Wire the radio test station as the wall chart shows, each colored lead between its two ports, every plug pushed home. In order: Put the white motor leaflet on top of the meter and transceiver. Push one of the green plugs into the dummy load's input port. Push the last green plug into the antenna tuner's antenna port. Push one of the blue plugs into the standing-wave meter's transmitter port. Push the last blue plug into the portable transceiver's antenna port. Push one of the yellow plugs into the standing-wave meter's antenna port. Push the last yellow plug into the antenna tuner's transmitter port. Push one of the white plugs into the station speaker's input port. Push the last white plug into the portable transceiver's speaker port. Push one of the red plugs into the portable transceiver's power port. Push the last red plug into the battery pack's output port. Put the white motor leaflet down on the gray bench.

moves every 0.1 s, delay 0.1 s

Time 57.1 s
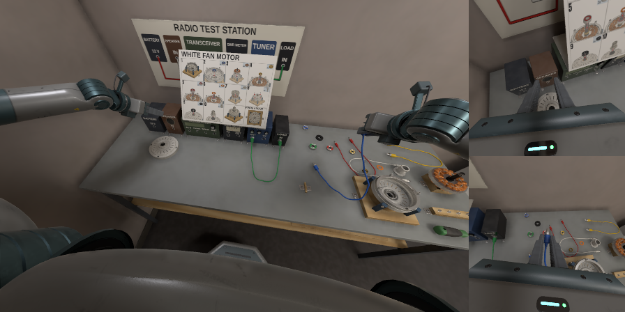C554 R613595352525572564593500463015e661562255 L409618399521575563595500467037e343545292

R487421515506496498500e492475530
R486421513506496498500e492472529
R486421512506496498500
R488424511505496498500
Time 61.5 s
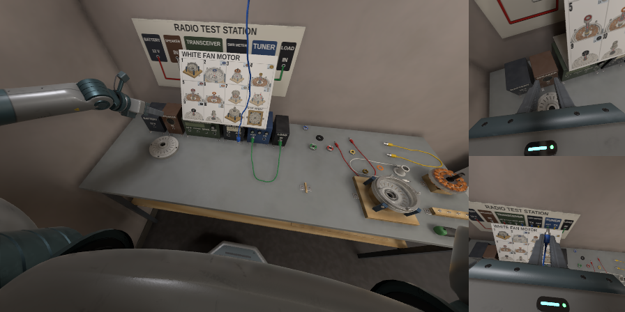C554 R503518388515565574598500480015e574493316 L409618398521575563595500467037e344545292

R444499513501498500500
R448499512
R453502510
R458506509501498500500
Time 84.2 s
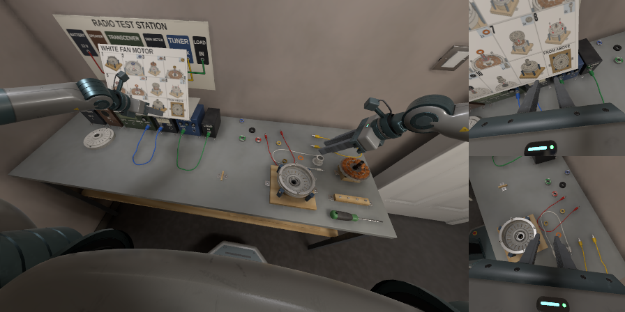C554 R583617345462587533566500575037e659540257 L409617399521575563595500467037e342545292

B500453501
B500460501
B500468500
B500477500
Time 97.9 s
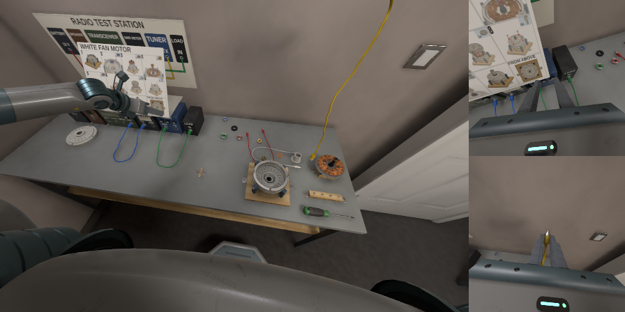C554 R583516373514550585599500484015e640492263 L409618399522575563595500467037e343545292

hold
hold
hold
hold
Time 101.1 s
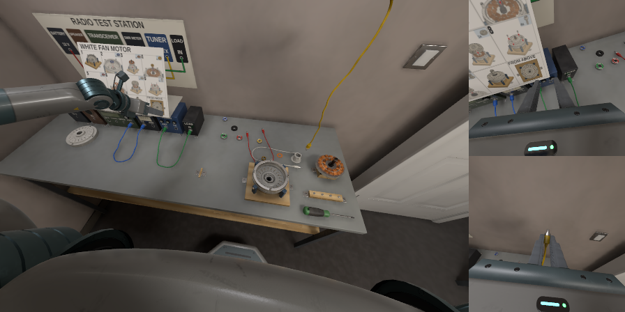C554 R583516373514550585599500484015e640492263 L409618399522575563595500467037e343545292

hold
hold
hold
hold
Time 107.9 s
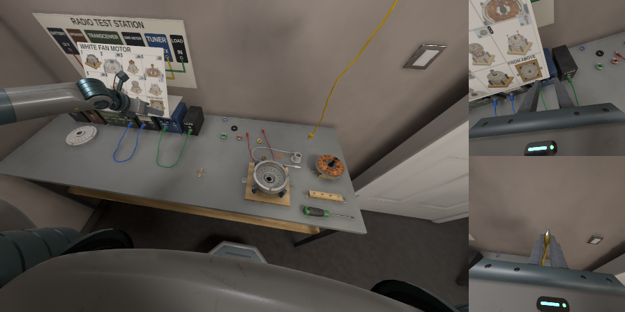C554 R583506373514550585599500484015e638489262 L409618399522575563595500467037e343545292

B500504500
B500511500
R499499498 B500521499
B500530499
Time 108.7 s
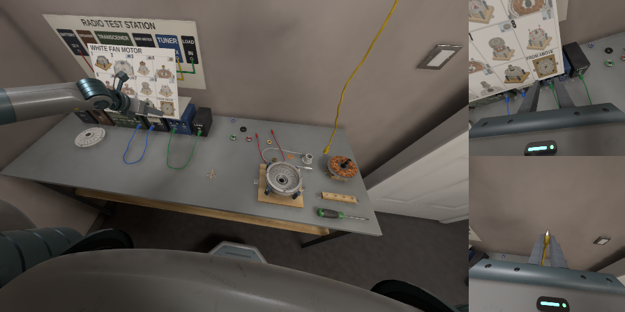C554 R583506373514550585599500484015e635489263 L409618399521575563595500468037e339545293

B501564499
B501567499
B500569499
B500571499
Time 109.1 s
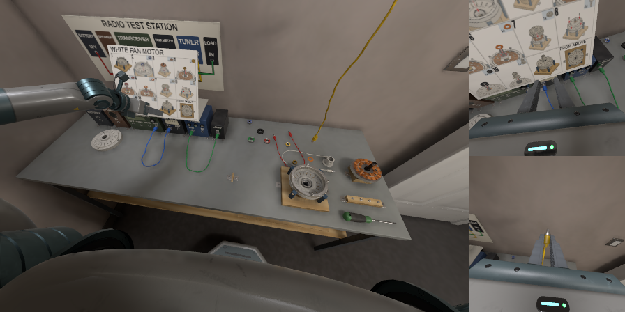C554 R583506373514550585599500484015e635489263 L409618399521575563595500467037e339545293

B500570499
B500568498
B500565499
B501561499
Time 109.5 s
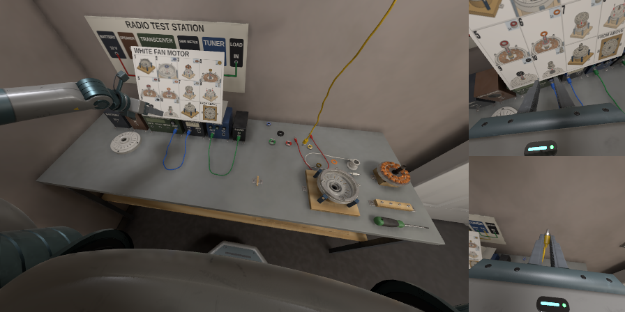C554 R583506373514550585599500484015e636489263 L409618399522575563595500467037e340545292

B501555499
B500548499
B500541499
B500533499
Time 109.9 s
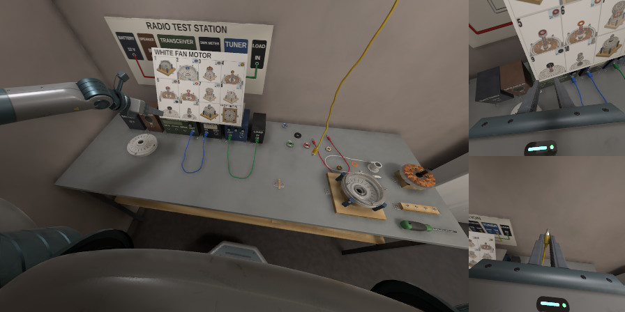C554 R584506373514550585599500484015e638489262 L410618399522575563595500467037e342545292

B500524500
B500514500
hold
hold
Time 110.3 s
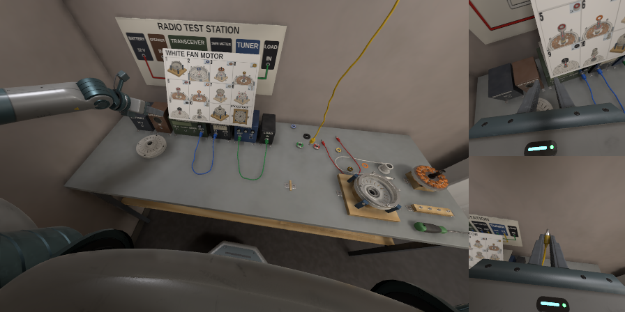C554 R584506373514550585599500484015e640489262 L410618399522575563595500467037e344545292

hold
hold
hold
hold
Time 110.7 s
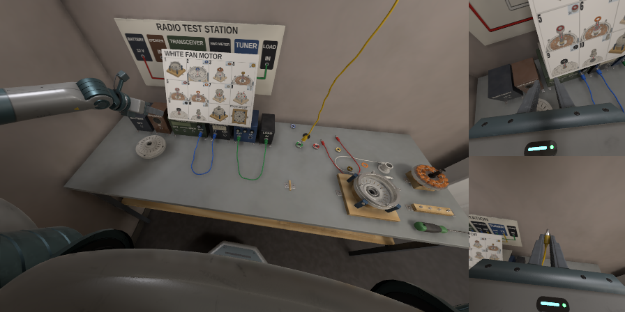C554 R583506373514550585599500484015e638489262 L409618399521575563595500467037e342545292

hold
hold
hold
hold
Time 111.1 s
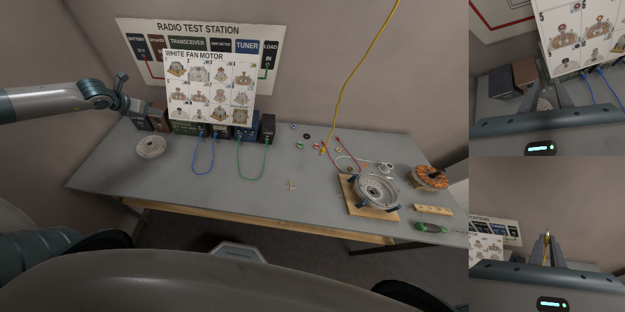C554 R583506373514550585599500484015e639489262 L409618399522575563595500467037e343545292

hold
hold
hold
hold
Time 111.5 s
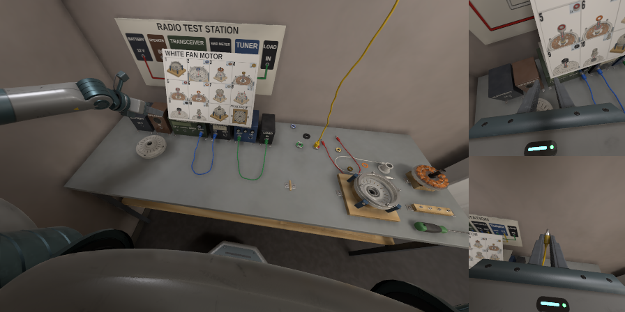C554 R583506373514550585599500484015e639489262 L409618399522575563595500467037e343545292

hold
R498491499
R494484499
R489480500
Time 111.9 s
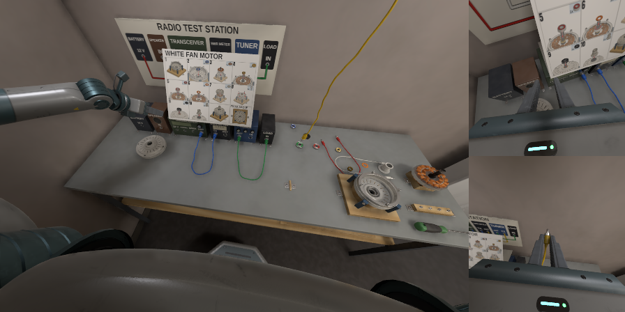C554 R583505373514550585599500484015e638488262 L409618399522575563595500467037e343545292

R484483500
R480488502
R476492502
R470496503e479485514
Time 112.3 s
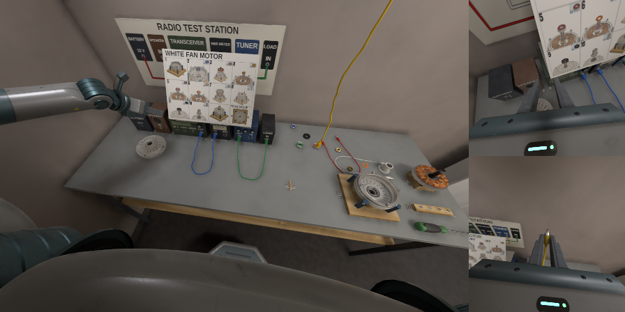C554 R578500374514550585599500484015e633484265 L409618399522575563595500467037e343545292

R466498504e476484516
R460498505500499500500e472483519
R456498505e469483521
R451499506e464482524
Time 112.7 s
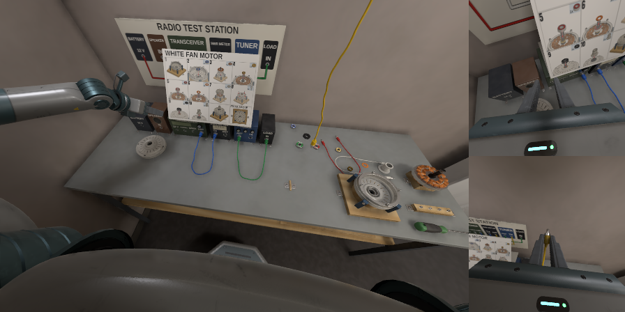C554 R568499376514550585599500484015e626479270 L409618399522575563595500467037e343545292

R447500507e460482525
R444503507e457483527
R444507507e456486528
R446515507e458490528
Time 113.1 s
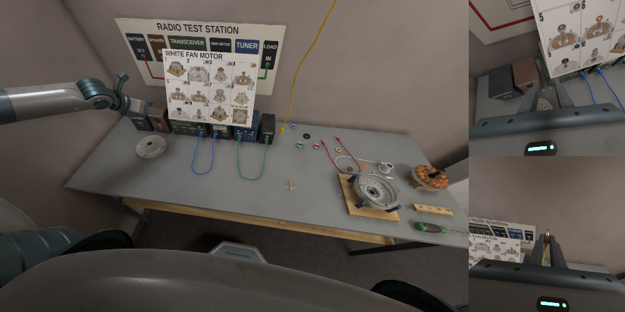C554 R551500378514550585599500484015e613473277 L409618399521575563595500467037e343545292

R449524506501499500500e460494528
R454533506
R458541505
R463548504
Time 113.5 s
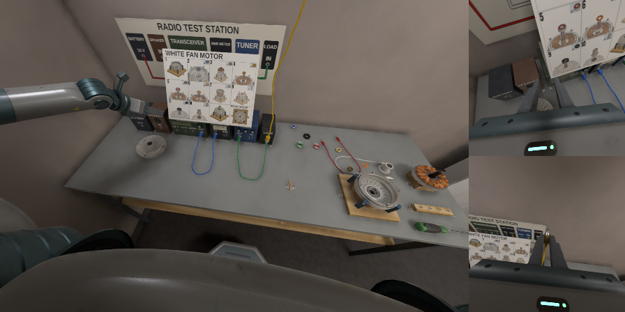C554 R536507381514550586599500485015e602472286 L409618399522575563595500467037e343545292

R468551503
R473553502e475513529
R478552502e477514527
R483552501e481516526
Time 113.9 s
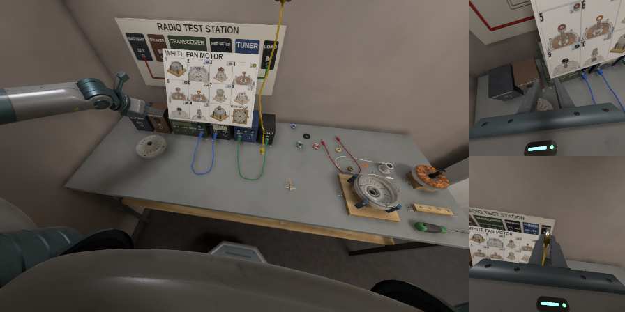C554 R525523382513550586599500485015e594475294 L409618399522575563595500467037e343545292

R487553499499499501500e484518526
R492555494495499501500
R494557486490500502500
R495558472487500502500e496518518
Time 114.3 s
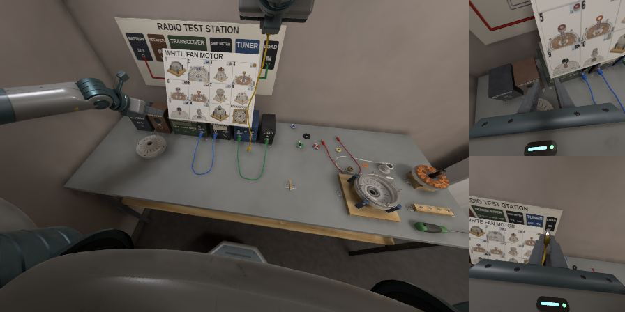C554 R521540382512551585599500486015e591481301 L409618399522575563595500467037e344545292

R495559459486500502500e495515515
R494559448486500502500e494513513
R493560444486500502500e492513514
R492560442486500502500e489515516
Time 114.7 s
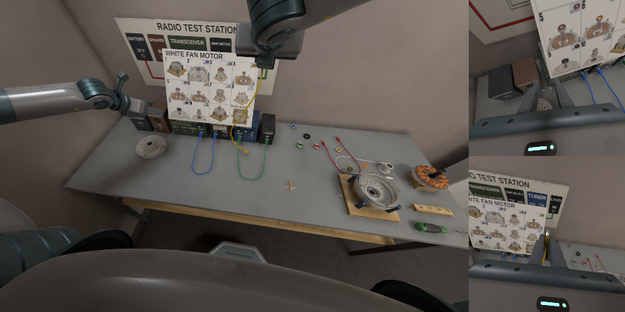C554 R519558371511563577599500485015e589485305 L409618398522575563595500467037e343545292

R492562445486500502500e487519519
R490564452487500502500e482525524
R488568462488500502500e478532529
R484571477490500501500e473541534
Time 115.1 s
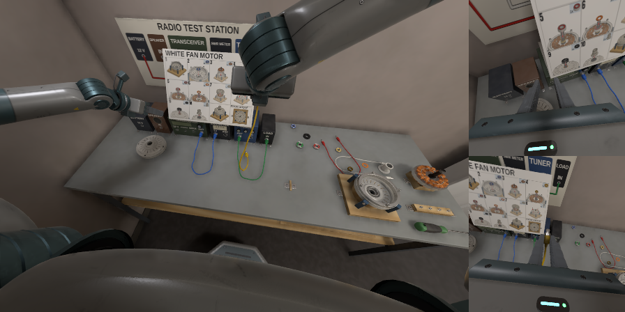C554 R516578355510573567599500486015e584491312 L409618399522575563595500467037e343545292

R481573491492500501500e470547535
R478573504494500501500e469553535
R477572513496500501500e469556532
R476571518497500501500e469557529
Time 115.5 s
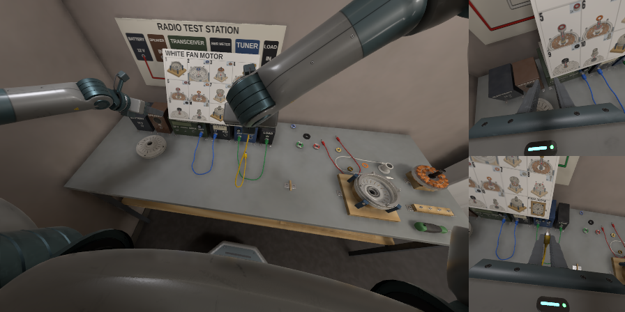C554 R510600352509579561599500485015e575506323 L409618399522575563595500467037e344545292

R476571520497500501500e471559526
R476568522e472558522
R476566525498499501500e473557518
R475562528e472553514
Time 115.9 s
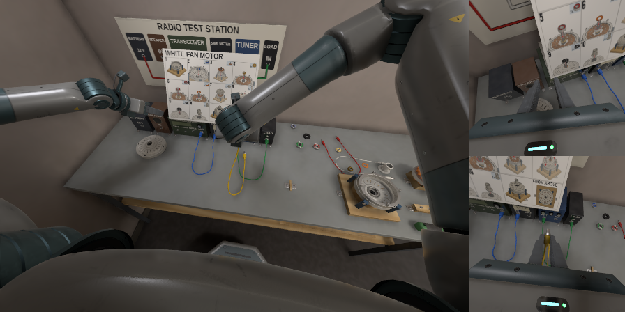C554 R503622359509581558599500485015e566523330 L409618398522575563595500467037e344545292

R474557532499499501500
R474551536
R475546539
R475542541
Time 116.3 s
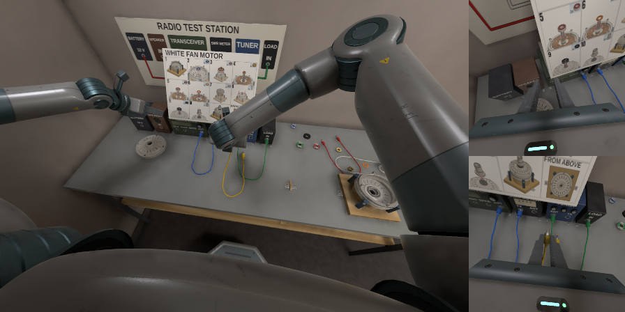C554 R494640369509582557599500485015e558538333 L409617398522575563595500467037e344545292

R475538541e476547503
R478532537e481547501
R482525531e484541499 Le502499503
R489516521
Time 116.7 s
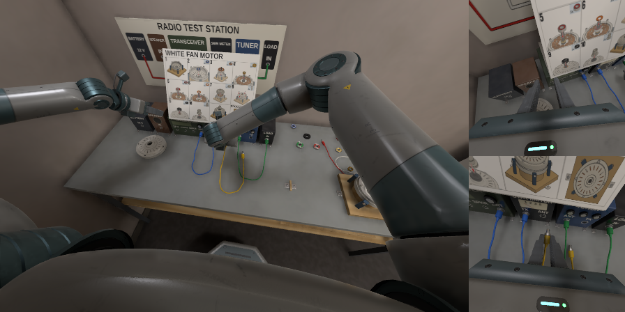C554 R487652381509582556599500485015e552551333 L410617398522575563595500467037e344545291

hold
hold
R500500500500500500500
hold
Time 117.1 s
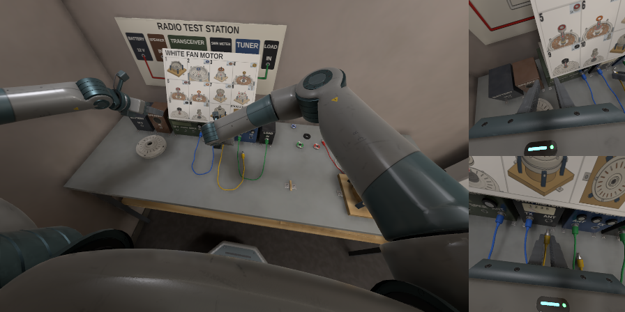C554 R485655385508582557599500486015e551555333 L410618398522575563595500467037e344545292

hold
R501498506496500501500
R502498512493501501500
R503498517492501502500
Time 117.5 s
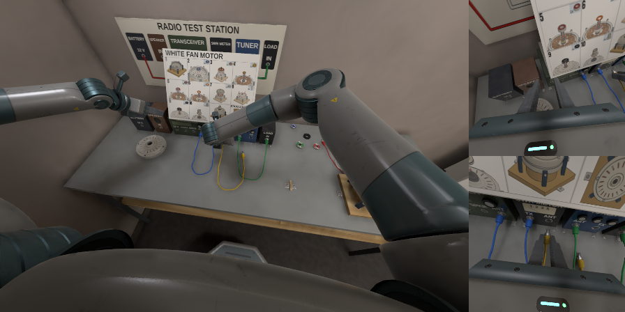C554 R485655386508583555599500486015e551555333 L410618398522575563595500467037e344545292

R502498517
R503499514497500501500
R502498512
R502498510
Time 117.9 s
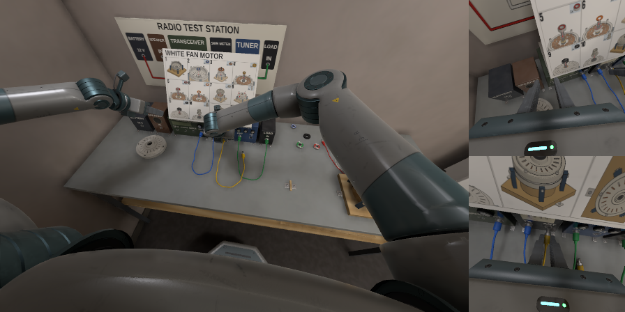C554 R485655391508586550599500485015e551556333 L410618398522575563595500467037e344545291

R502498509
hold
hold
hold
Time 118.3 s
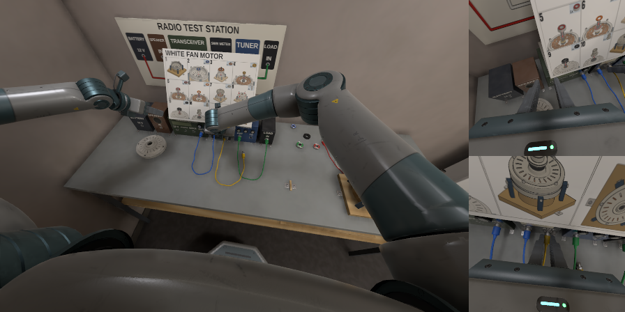C554 R485655393507587549599500485015e551556333 L410618398522575563595500467037e344545292

hold
hold
hold
R502498506
R502498510
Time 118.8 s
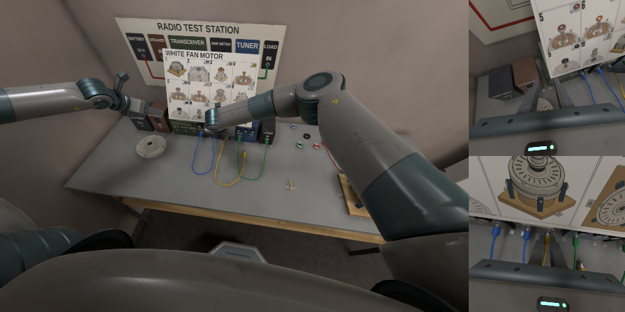C554 R485655394508587549599500485015e551556333 L410618399522575563595500467037e344545292

R503498513
R503498514
R503498512
hold
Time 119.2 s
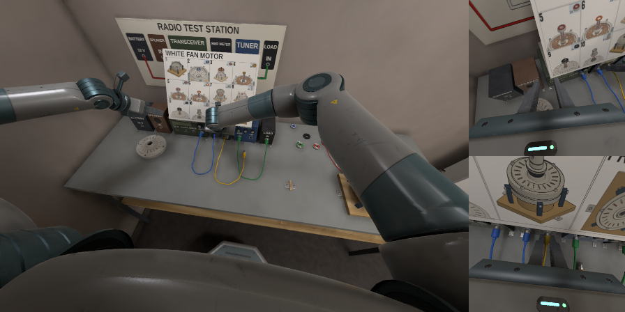C554 R486655395508587548599500485015e550557334 L410617399522575563595500467037e344545293

R502498508
R502499505
R501499502
R501499499
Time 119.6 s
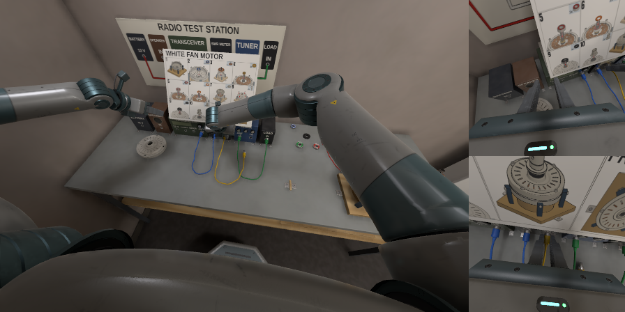C554 R486655396508587548599500485015e551557334 L410618399522575563595500467037e344545293

R500498498
R500498497
R500498497
hold
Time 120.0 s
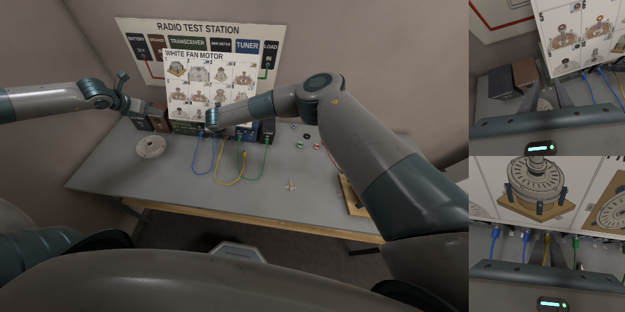C554 R486655394508587549599500485015e551557333 L410618398522575563595500467037e344545292

hold
R500498497500500500522
hold
hold
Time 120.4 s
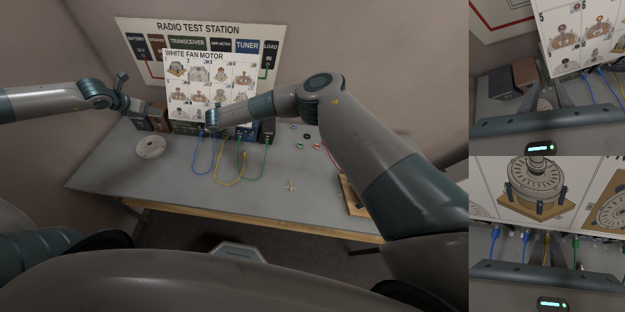C554 R485655394507587550599500485037e551556333 L410618398522575563595500467037e344545291

hold
R501498498
R501490493
R500480486e502485501
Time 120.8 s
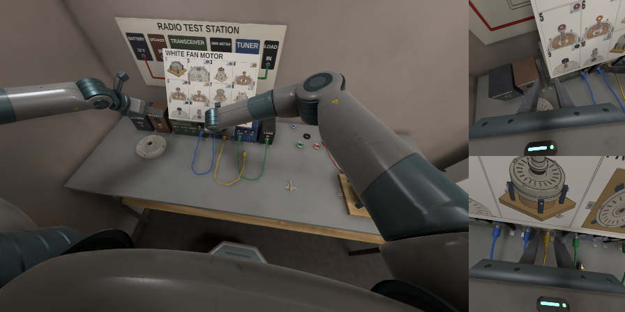C554 R485655394508587549599500485037e551556333 L410618398522575563595500467037e344545292

R500470476e507475502
R502466466500499500500e509470501
R510469453501497500500e520468500
R520474445502496500500
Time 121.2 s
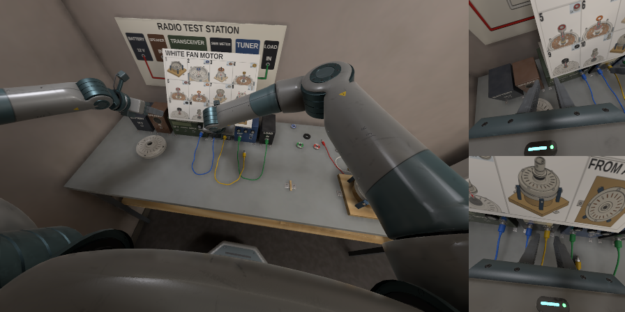C554 R485647387507586550599500485037e555548333 L410618398522575563595500467037e344545292

R533482441502494499500
R544489443502492499500
R551497446503491499500e549488496
R552504449503491500500e550496495
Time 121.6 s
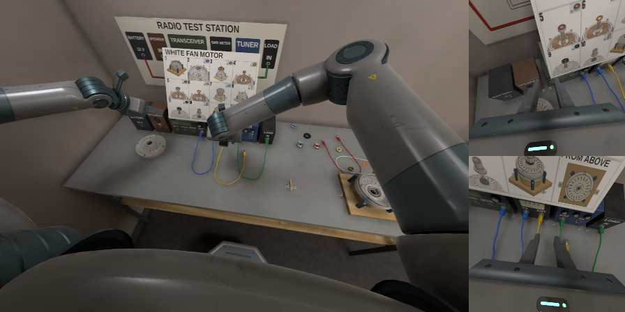C554 R495641370504585553600500492037e568540333 L410617398522575563595500467037e344544291

R545511456502493500500e539504495
R534515463501494500500e529510496
R521513476
hold
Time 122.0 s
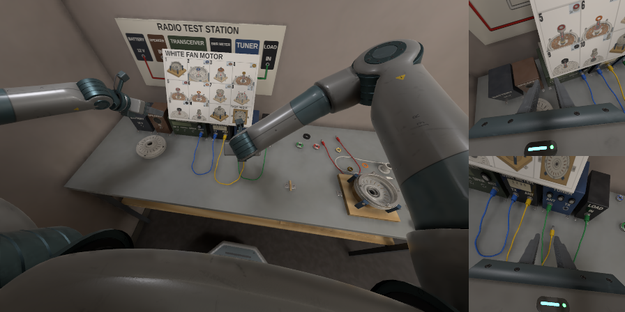C554 R507645357500583555600500500037e578542331 L409618398522575563595500467037e343545292

R505502494
hold
hold
hold
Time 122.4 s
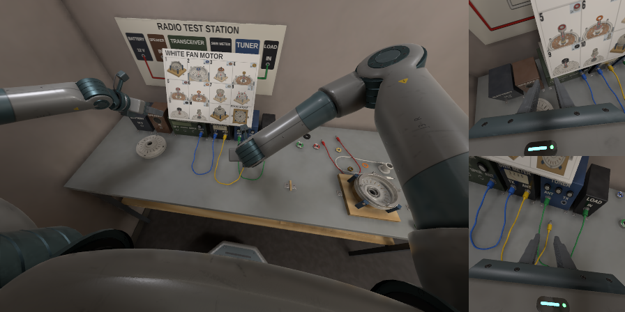C554 R509646355499583555600500501037e579543331 L409618398522575563595500467037e344545292

hold
hold
R502501510501502500494
R504502522501504500500
R506504535501505500500e500503500
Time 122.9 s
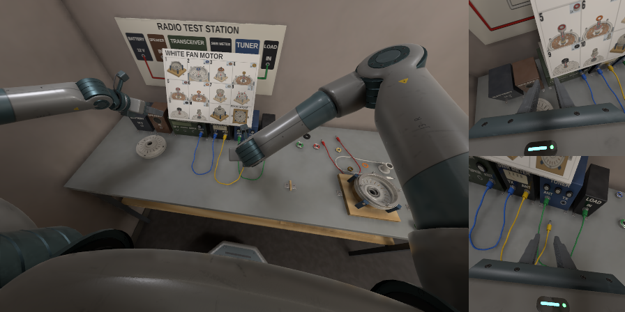C554 R510646358500583555600500500031e580543331 L409618398522575563595500467037e344545292

R508506541500506500500e500504500
R507512536500505500500e497508501
R505517526500504500500e495513502
R503522514 Le501497502
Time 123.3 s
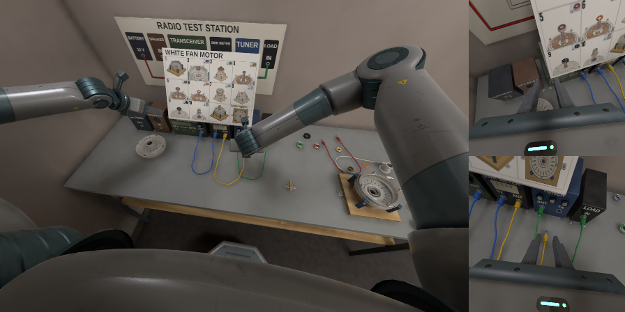C554 R512650369504583555600500494031e579545331 L409618398522575563595500467037e343545291

R502524506
R501526501
R500524500e494520501
R500524499
